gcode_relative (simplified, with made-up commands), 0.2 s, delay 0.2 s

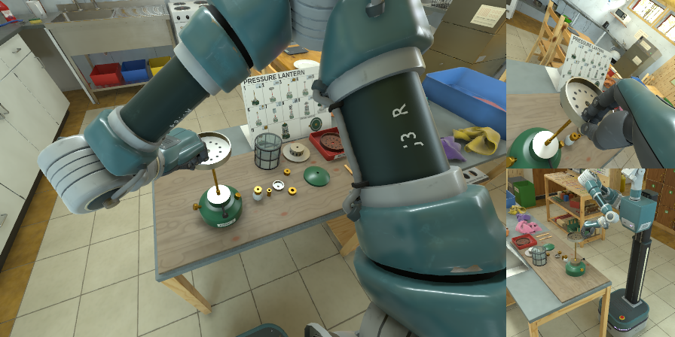R 464 -6 301, 25 -23 -94, 66 -67 34, 0, tips 15 42 123, 24 51 125, 6 51 125, -10 42 56, -22 42 51. Base. Head -20 48. Camera 128 -28 628, 63 -23 -74, -34 -94 0

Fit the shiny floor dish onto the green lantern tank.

G91 G1 X-0.3 Y-0.1 Z-3.1
